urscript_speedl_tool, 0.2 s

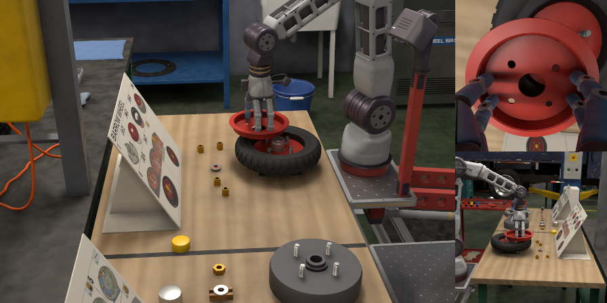R 82 744 1619, -1 100 0, 20 1 -98, 106, tips 18 -60 148, 18 62 149, -18 62 149, -18 -59 149. Base. Camera 866, 0 46 89, 100 1 0

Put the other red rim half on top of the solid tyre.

speedl(in_tool([0.134, 0.169, 0.020, 0.01, 0.03, 0.15]), a=5)
rq_move(0)
set_thumb([0.005, -0.005, -0.005])
set_index([0.000, 0.006, -0.010])
set_middle([0.000, 0.003, -0.005])
set_ring([0.000, 0.000, 0.000])
set_base([0.000, 0.000, 0.00])
